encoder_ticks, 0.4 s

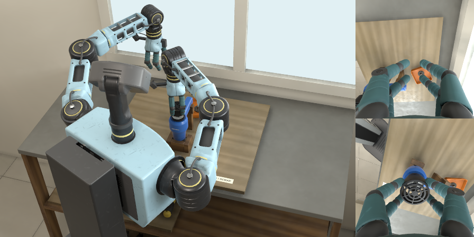R joints 97 -20 -87 51 -86 95 -155, 443 163 217, 0 0 -100, 70 72 0, 39, tips 19 -27 130, 19 28 131, -19 28 131, -19 -28 131. L joints 106 50 -100 65 -82 97 35, 564 379 250, 0 0 -100, 94 35 0, 19, tips 19 17 131, 19 -18 131, -19 -17 131, -19 18 131. Torso joints 692. Base. Camera -607 -861 1444, 54 53 -66, 67 -74 -5
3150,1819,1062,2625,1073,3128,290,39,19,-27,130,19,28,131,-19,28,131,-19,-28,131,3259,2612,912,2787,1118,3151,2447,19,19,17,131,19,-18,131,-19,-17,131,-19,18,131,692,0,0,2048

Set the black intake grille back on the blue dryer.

3146,1823,1059,2632,1071,3125,293,24,18,-4,123,22,-10,114,-16,-11,112,-16,11,112,3259,2612,912,2787,1119,3151,2448,18,19,17,131,19,-17,131,-19,-17,131,-19,18,131,692,0,0,2048
